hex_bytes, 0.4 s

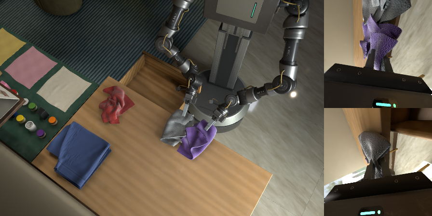R 86 1651 802, -32 46 -83, 17 89 43, 17. L 217 1651 709, -63 47 -62, 33 88 33, 18. Base. Camera 2482, -2 89 46, 100 3 0

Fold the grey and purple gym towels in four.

7FE86B7FD800800800F0F7FB867801800800800EB4800800800
